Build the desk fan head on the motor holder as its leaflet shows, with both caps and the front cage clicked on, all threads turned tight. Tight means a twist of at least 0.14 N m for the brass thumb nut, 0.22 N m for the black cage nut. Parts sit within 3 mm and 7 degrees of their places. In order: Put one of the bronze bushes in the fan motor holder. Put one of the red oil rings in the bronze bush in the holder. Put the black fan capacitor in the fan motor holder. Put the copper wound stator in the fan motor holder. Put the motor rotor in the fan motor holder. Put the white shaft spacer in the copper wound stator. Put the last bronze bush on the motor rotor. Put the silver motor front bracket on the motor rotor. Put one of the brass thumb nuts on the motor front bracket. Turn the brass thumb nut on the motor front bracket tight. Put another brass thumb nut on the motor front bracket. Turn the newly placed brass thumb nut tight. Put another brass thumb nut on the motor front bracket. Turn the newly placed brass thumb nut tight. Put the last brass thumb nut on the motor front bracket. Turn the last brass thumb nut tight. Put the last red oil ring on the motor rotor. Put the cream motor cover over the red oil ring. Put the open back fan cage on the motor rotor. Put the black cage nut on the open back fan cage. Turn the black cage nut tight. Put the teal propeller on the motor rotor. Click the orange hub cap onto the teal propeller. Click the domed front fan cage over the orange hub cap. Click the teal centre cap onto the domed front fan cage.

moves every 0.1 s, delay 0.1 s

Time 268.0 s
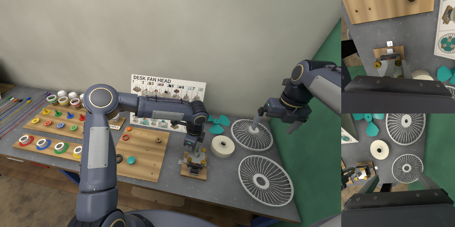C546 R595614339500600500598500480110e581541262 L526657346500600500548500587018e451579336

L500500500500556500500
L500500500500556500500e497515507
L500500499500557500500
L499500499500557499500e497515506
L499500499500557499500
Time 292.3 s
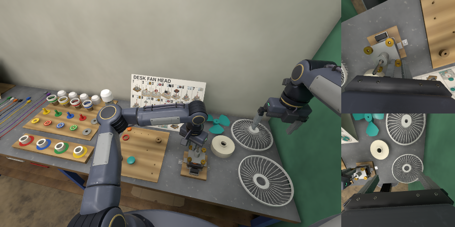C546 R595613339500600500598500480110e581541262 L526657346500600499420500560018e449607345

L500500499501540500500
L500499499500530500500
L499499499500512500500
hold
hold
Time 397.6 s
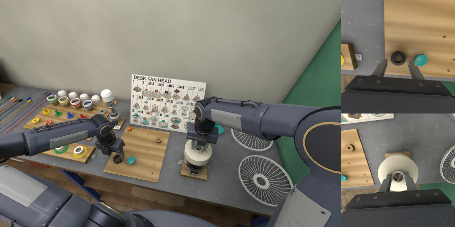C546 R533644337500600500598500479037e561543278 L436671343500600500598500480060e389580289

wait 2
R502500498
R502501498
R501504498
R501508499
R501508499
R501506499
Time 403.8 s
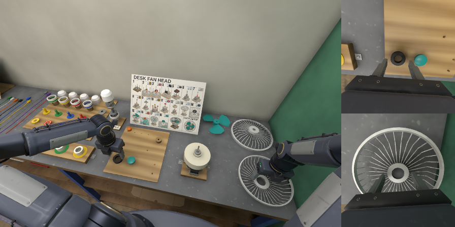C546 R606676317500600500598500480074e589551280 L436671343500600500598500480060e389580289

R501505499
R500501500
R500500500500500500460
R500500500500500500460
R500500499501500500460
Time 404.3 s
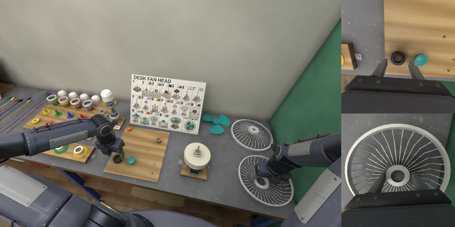C546 R606680317500600500598500480074e590552283 L436671343500600500598500480060e389580289

hold
R500500499500500500460
R500500499500500500490
R500500499500500500490
R500500499500500500490
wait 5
R500487499
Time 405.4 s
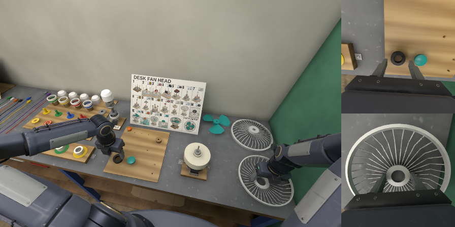C546 R606680317500600500598500480067e590552282 L436671343500600500598500480060e389580289

R499472499
R498456500
R495449501
R490446503
R485448503
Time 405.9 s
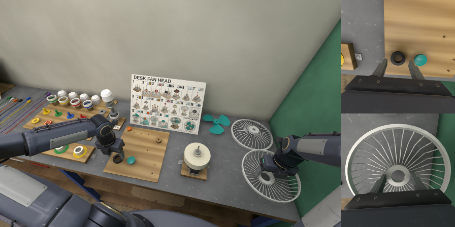C546 R605663317500600500598500480067e586545270 L436671343500600500598500480060e389580289

R478449506
R472455508
R464463510
R457469511
R452478512
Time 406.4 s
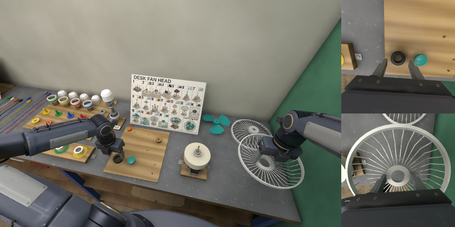C546 R592639321500600500598500480067e582540254 L436671343500600500598500480060e389580289

R450486513
R449493514
R448498514
R447500514
R447500514
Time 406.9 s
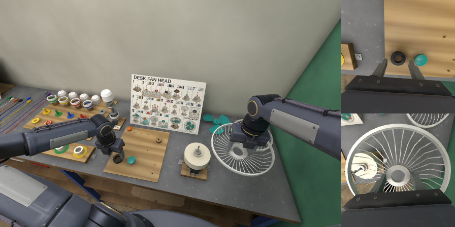C546 R565632328501600500598499480067e577539259 L436671343500600500598500480060e389580289

R448500514
R449501514
R455503512e474503520
R463506509
R479515504
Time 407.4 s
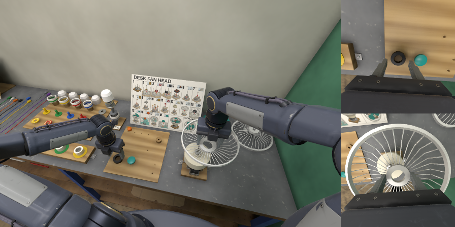C546 R538633336501600500598499480067e565540270 L436671343500600500598500480060e389580289

R494524501
R501528499
R501527499
R501519499
R501510499
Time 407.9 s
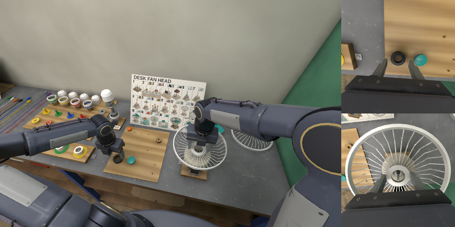C546 R532646337500600500598500480067e559543278 L436671343500600500598500480060e389580289

R501504498
hold
R501499499
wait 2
R502499499
R502500499
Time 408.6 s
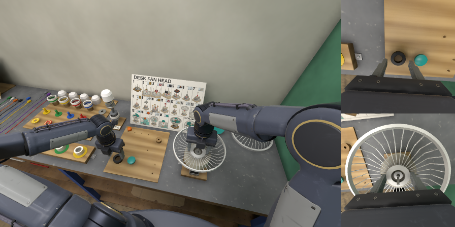C546 R533649337500600500598500480067e559543279 L436671343500600500598500480060e389580289

R502502499
R501504499
R501504499
R501504499
R501504499
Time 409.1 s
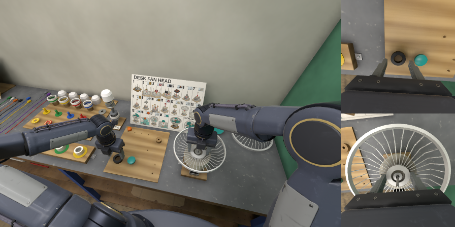C546 R533650337500600500598500480067e558544280 L436671343500600500598500480060e389580289

R500504499
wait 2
R501499499
hold
R501499499500501500510
R501499499500501500507
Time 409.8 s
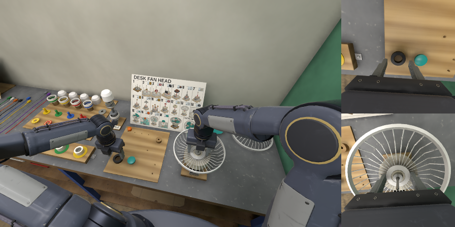C546 R533652337500600500598500480067e558544281 L436671343500600500598500480060e389580289

hold
hold
hold
hold
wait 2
R501486498 L501509499
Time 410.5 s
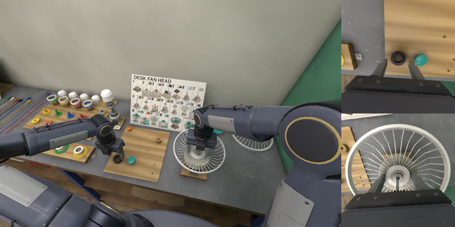C546 R533652337500600500598500479074e558544281 L436671343500600500598500480060e389580289

R501472498 L501518500
R500462499 L501518499
R503461499500499500478 L501511499
R514468501500497500500 L501505499
R527479504500494500500 L501501499501500500460
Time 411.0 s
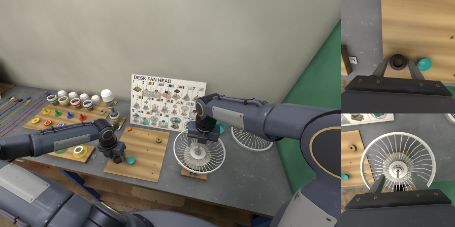C546 R533638337500600500598500480074e561541274 L436678343500600500598499480060e388583292

R542490507500492500500 L500500499501500501460
R551496509500491500500 L500499499500500501460
R556500509500490500500 L501499499500500500460
R555503509500490500500 L501499499500500500490
R555505509500490500500 L500499499500500500490
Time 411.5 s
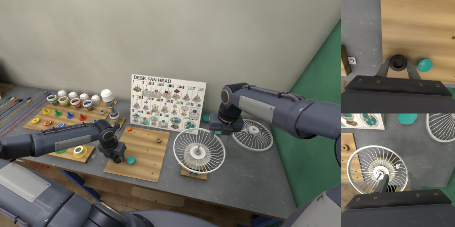C546 R555633342500600500600500494052e571541272 L436679343500600500598500480047e388584293

R557506509500490500500 L500499499500500500490
R555506509500490499500
R554507509500490499500 L501499499
R554508509500490500500
R554508509501491500500
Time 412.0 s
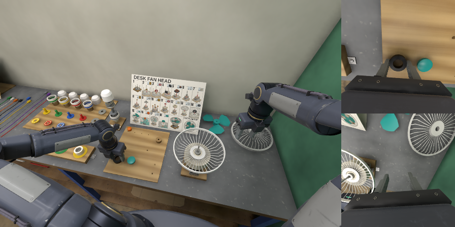C546 R584636347500600500599500513052e580545276 L436679343500600500598500480047e388584293

R554508509501491499500
R550508508500491499500
R542507506500492500500
R533505505501494500500
R518502502
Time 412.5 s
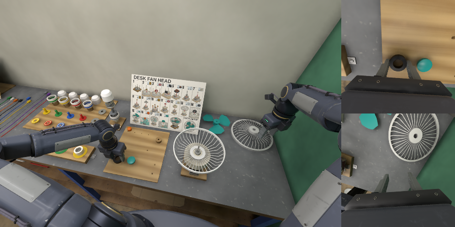C546 R611641352500600499596501529052e589552283 L436679343500600500598500480047e388584292

R506500500500499499500
hold
hold
hold
hold
L500485499500497500500e501494495
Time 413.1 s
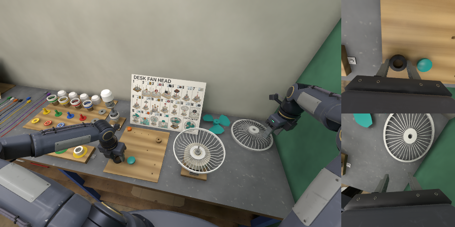C546 R615641353500600500595500532052e590554284 L436679343500600500598500480047e388583292

L501470499500494500500e504484489
L503456499500489500500e510473485
R500500499 L507449499500485500500e515467484
L513446498500483500500e519466485
L519447497500482500500e521468488
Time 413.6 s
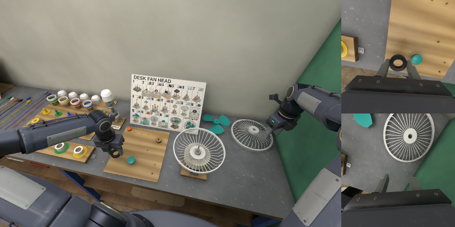C546 R615641353500600500595500532052e590554284 L438662343500600500600500495047e392573286

L527451497500482500500e523472494
L534455497500482500500
L541463497499482499500
L547469497500482499500
L550477496500483500500e521491521
